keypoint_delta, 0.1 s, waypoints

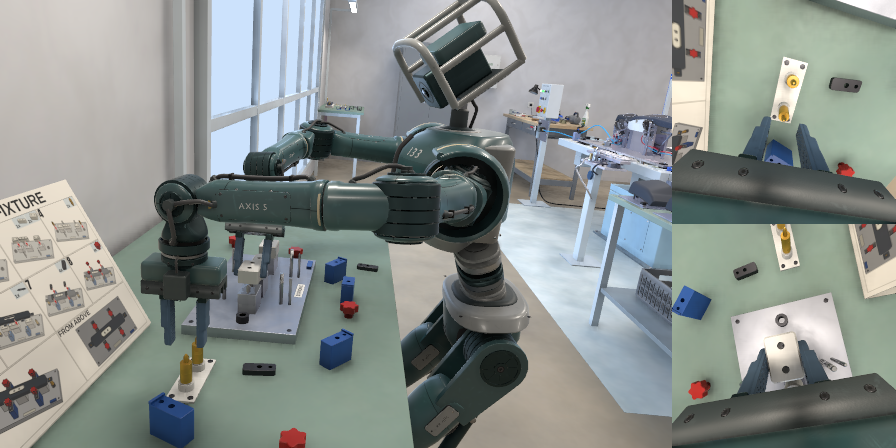R -138 384 968, -2 90 -43, -100 0 6, 40. L -194 391 709, 1 100 0, 100 -1 -5, 36. Base. Camera 482, 2 28 96, 100 -7 0

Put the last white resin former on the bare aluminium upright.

R499515500461501502540501497 L500500500499501500499501501 B500501500
